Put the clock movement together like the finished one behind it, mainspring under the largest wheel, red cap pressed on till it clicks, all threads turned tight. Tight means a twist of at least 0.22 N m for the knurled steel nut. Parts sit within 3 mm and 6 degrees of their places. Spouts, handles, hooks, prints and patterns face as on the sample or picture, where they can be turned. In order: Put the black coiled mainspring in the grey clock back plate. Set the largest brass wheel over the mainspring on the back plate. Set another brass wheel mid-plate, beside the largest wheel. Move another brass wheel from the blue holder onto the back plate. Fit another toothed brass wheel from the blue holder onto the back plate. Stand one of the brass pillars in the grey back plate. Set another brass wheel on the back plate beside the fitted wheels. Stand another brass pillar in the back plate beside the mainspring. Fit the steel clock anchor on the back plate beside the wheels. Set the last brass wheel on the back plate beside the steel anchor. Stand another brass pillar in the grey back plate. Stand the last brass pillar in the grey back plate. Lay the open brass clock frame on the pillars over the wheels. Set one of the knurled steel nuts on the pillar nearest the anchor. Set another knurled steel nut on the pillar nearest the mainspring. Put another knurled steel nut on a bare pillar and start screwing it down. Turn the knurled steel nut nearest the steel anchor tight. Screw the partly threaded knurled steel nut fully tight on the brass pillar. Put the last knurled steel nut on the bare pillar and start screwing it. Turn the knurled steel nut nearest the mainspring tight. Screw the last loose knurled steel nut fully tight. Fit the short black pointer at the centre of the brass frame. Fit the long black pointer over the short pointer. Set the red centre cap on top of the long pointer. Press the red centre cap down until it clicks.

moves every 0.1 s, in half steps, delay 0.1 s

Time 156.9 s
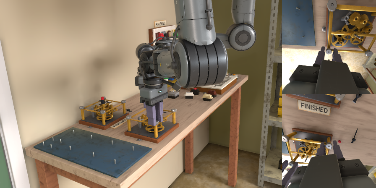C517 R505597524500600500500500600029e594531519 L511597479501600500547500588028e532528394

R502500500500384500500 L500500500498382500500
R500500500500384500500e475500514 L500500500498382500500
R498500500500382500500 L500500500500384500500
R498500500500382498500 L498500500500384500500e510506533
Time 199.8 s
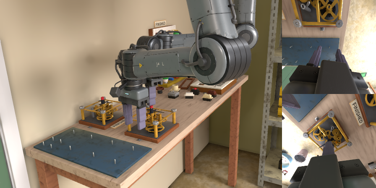C517 R508588502499600500450500586000e594531513 L494593466500600500572500430050e542526392

R500528502
R500530500
R500532500
hold
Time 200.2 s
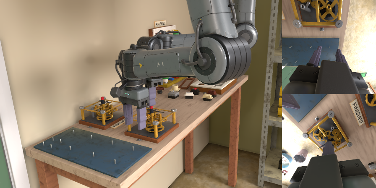C517 R508588502500600500450500586000e593531513 L494594466500600500572500430050e542526392

R500526500
R500516500
R500506500
R500498500
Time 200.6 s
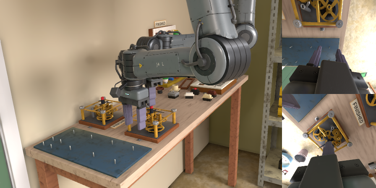C517 R508588502500600500450500586000e593531512 L494594467500600500572500430050e542526392

R500496500500500500521
R500496502
hold
hold
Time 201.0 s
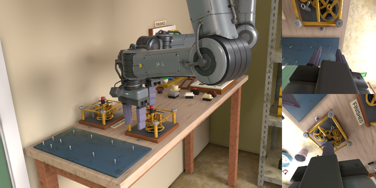C517 R508588502500600500450500586000e593531512 L494593466500600500572500430050e542526393

hold
hold
R500504500
R500512500
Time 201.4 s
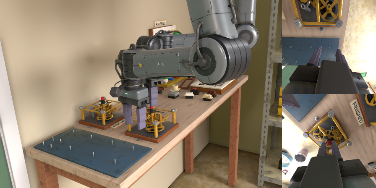C517 R509588502500600500450500586021e594531512 L494593466500600500572500430050e542526392

R500516500
R498512500
R500506498
hold
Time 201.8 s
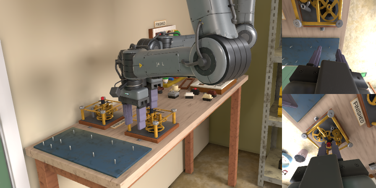C517 R508590502500600500450500586021e593531514 L494593466500600500572500430050e542526392

hold
R500500500500500500479
hold
hold
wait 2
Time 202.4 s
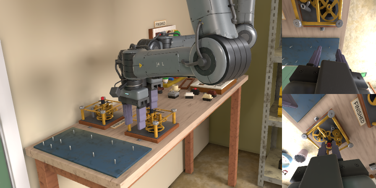C517 R508590502500600500450500586014e593531514 L494593466500600500572500430050e542526392

hold
hold
R500498500
R500496500
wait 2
R500496500500500500510
R500496500500500500509
hold
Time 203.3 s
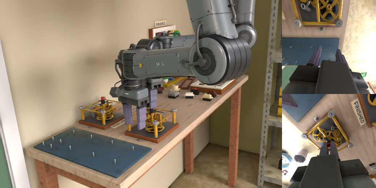C517 R508590502500600500450500586012e593531514 L494593466500600500572500430050e542526392

hold
hold
hold
R502492501
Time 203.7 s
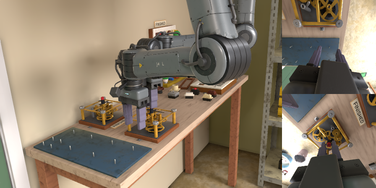C517 R508590502500600500450500586021e593531514 L494593466500600500572500430050e542526392

R503476503
R514468513500500500540
R531472536500500500540
R553480555502500500540
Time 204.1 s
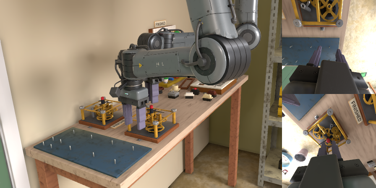C517 R511585504500600500450500586021e595531510 L493593466500600500572500430050e542526392

R566490568502500500540
R567500572500500500540
R559506566500500500536
R545512551
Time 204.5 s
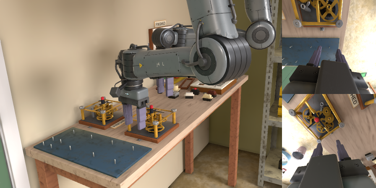C517 R524583519500600500450500586056e607529504 L494593466500600500572500430050e542526393

R531516534
R517514518
hold
R500502502
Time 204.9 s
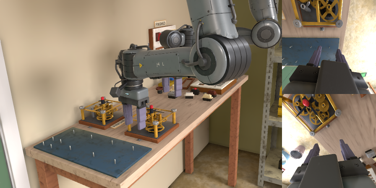C517 R530586525500600500450500586070e612528504 L494593466500600500572500430050e542526392

hold
R500500500
hold
hold
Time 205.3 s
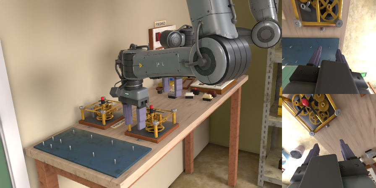C517 R530586525500600500450500586070e613528504 L494593466500600500572500430050e542526392

hold
hold
hold
hold
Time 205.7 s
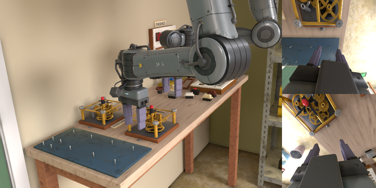C517 R530586525500600500450500586070e613528504 L494593466500600500572500430050e542526392

done
